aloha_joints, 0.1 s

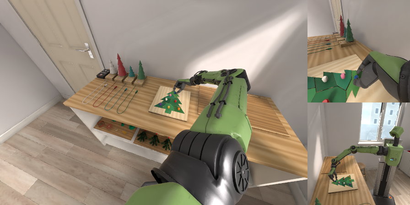R joints -42 90 50 49 128, 388 -647 41, 23 49 -84, 92 -39 3, 11, tips 15 28 125, 16 62 126, 6 46 63, -10 43 56. Torso joints 641. Base. Head -49 46. Camera 103 -61 558, 46 -52 -72, -75 -66 0
[-0.726, 1.575, 0.877, 0.849, 2.232, 0.11, 0.015, 0.028, 0.125, 0.016, 0.062, 0.126, 0.006, 0.046, 0.063, -0.010, 0.043, 0.056, 0.641, 0.000, 0.000, 0.000, -0.849, 0.799]

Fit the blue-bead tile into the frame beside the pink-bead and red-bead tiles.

[-0.723, 1.594, 0.816, 0.921, 2.252, 0.14, 0.015, 0.029, 0.125, 0.015, 0.064, 0.125, 0.006, 0.045, 0.067, -0.010, 0.040, 0.063, 0.641, 0.000, 0.000, 0.000, -0.848, 0.799]
